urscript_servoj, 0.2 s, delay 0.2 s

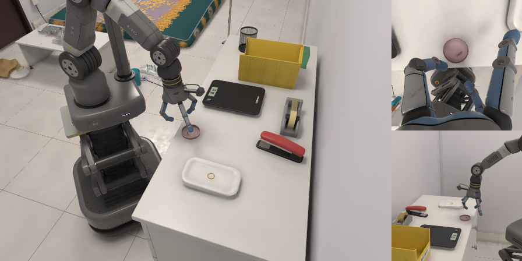R joints -38 18 111 0 43 131, 319 238 71, 11 9 -99, -4 -99 -9, 47, tips 0 -30 114, 93 0 111, 0 31 117, -93 0 112. Torso joints 38. Camera 953 -4 683, -64 30 -71, 44 90 -2
servoj([-0.6699, 0.3090, 1.9301, 0.0028, 0.7584, 2.2827])
rq_move(160)
set_thumb([0.000, -0.030, 0.114])
set_index([0.093, 0.000, 0.111])
set_middle([0.000, 0.031, 0.117])
set_ring([-0.093, 0.000, 0.112])
set_torso([0.038])

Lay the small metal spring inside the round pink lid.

servoj([-0.6701, -0.0316, 2.2075, 0.0058, 0.6501, 2.2811])
rq_move(1)
set_thumb([0.000, -0.072, 0.123])
set_index([0.096, 0.000, 0.108])
set_middle([0.000, 0.072, 0.123])
set_ring([-0.096, 0.000, 0.108])
